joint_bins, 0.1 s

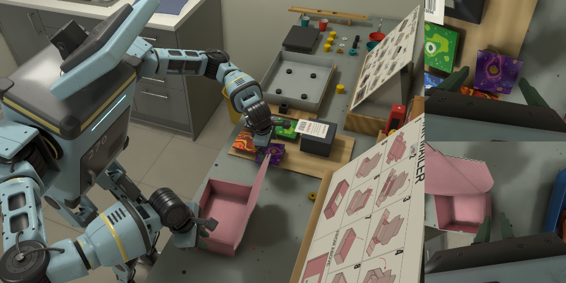R joints 113 47 -94 108 -95 67 -136, 522 -169 172, 24 26 -94, 33 -93 -17, 20. L joints 83 49 -72 95 -123 88 -134, 544 331 52, 17 18 -97, 6 -98 -18, 110. Torso joints 446. Base. Camera 836 -634 1085, -35 63 -70, 91 42 -7

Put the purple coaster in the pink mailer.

128 128 128 128 128 128 128 47 127 128 127 126 127 126 127 254 128 128 128 128
